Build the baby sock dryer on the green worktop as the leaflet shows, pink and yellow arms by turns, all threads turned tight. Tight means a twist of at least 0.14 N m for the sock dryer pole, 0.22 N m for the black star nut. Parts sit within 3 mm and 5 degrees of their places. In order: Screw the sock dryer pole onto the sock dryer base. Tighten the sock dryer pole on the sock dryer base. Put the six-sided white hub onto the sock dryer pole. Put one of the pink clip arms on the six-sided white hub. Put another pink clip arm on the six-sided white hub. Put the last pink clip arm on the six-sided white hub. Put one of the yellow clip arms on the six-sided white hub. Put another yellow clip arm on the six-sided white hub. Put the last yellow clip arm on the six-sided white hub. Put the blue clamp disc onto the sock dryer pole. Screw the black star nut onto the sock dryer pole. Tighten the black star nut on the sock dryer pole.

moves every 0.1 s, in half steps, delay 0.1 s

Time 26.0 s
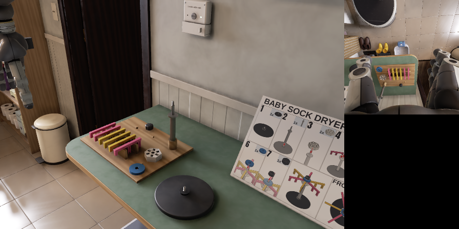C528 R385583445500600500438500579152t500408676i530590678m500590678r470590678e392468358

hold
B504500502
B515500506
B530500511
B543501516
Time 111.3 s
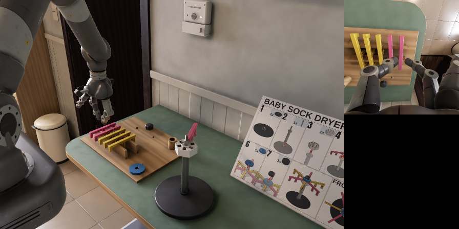C528 R428635503495600504430494571015t500480676i530625657m500518678r470624657e424499428

R501520502
R499540504
R497540503
R497530503
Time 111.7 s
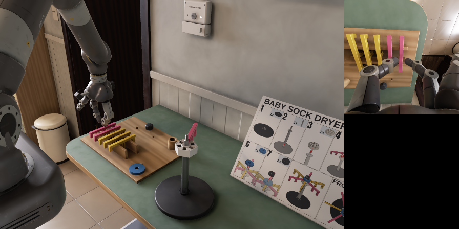C528 R428641504495600504430494572015t500480676i530625657m500518678r470624657e424503431

R495522504
R493518506
R495512505
hold
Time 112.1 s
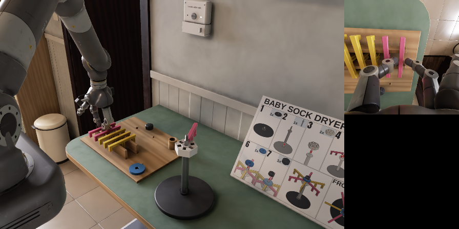C528 R427645505495600504430494572015t500480676i530625657m500518678r470624657e424506433

hold
hold
Rt500504500m500495500
Rt500505500
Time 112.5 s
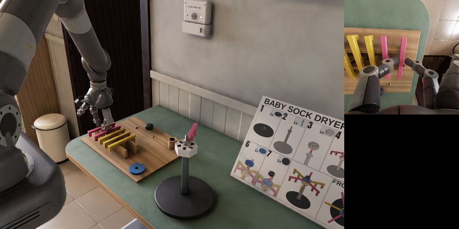C528 R427646505495600504430494571015t500480676i530625657m500518678r470624657e424506433

Rm500495500
Rt500501500m500498499
Rt500504498i500497502m500491496r500498502
Rt500509496i500493506m500484493r500493506
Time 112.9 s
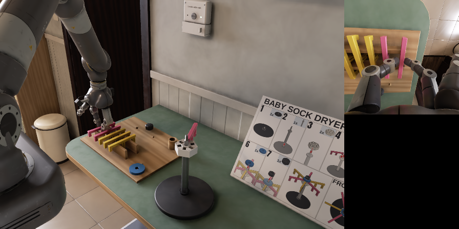C528 R427646505495600504430494571009t500483676i530625657m500515679r470624657e424506433

Rt500513494i500493506m500479490
Ri500492506m500481491r500492506
R500494500i500492506m500480491r500492506
R500472500i500492506r500492506
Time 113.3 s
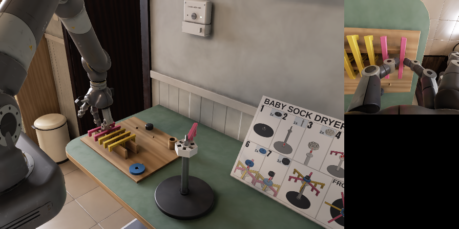C528 R427646505495600504430494571006t500484675i530618663m500513677r470618663e424506433

R503446495i500492505r500492505
R517420481500508500500i500492505r500492505e497442459
R537406463500518500500i500492505r500492505e499428444
R555410443501526502500i500492505r500492505
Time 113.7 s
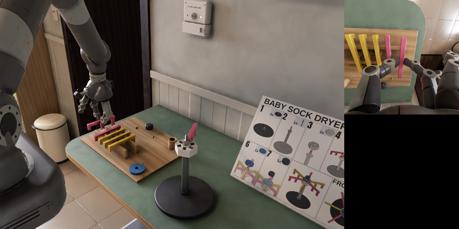C528 R428635503496600505432493573006t500484675i530608670m500513677r470608670e424498428

R567420429498532501500i500492505r500492504
R576430423498536501500
R575436421498536501500
R581440419498538501500i500499500r500496501
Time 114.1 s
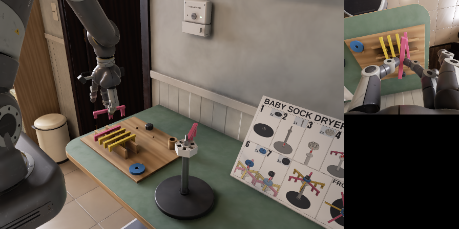C528 R442617489496600507450492587006t500484675i530599675m500513677r470598675e426482412

R581444417498540501500
R582448415498540501500
R582452415498540501500i500498500
R582454415496540499500
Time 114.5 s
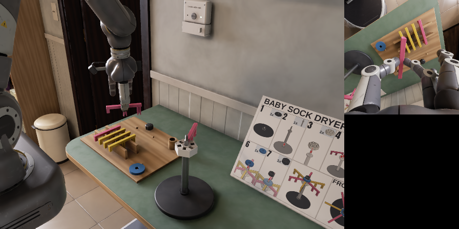C528 R462603468498600508482492598006t500484675i530598675m500513677r470594676e429470392

R584456414496542499500i500497501
R586458414498542501500
R585462412498540501500
R585466412498540501500e500488465
